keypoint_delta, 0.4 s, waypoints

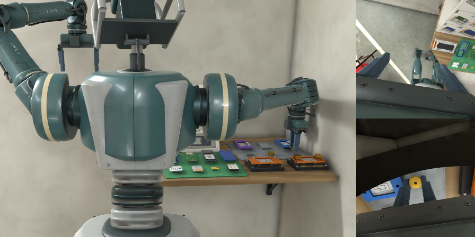R 484 432 1304, 0 100 0, 9 0 -100, 24. L -356 105 1205, 0 100 0, 100 0 4, 110. Base. Camera 1312, 0 23 97, 100 -1 0

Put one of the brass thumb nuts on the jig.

R462453451487501486513501514 L500501500 B500500500
